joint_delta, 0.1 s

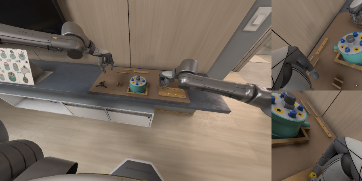R joints 65 56 -67 119 54 -59 47, 637 -101 39, 1 1 -100, 81 59 2, 2, tips 16 37 134, 17 63 135, 7 47 77, -11 44 68. L joints 112 85 -111 127 83 -39 38, 596 260 169, 0 0 -100, -85 52 0, 19, tips 14 -26 134, 16 -75 135, 7 -47 80, -11 -43 72. Torso joints 541. Base. Head 9 45. Camera 135 13 482, 69 11 -71, 15 -99 0

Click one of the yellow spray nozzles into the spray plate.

R504502503503505497500498t500511497i501491497m500500498r500500498 L500501500501500500500499t500500500i500500500m500500500r500500500 B500500500
